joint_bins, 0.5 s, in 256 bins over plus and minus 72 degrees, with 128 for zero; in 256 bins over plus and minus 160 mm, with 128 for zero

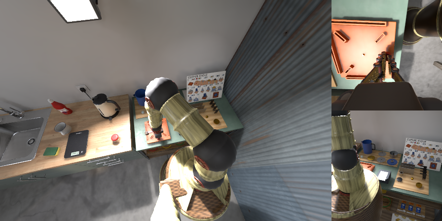R joints -36 18 51 105 -1 6 116, 337 219 919, 0 0 -100, -98 -18 0, 5. Torso joints 420. Base. Camera 42 187 1895, 50 -6 -87, -11 -99 0

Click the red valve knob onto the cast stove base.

128 126 128 130 134 128 122 75 128 128 128 128
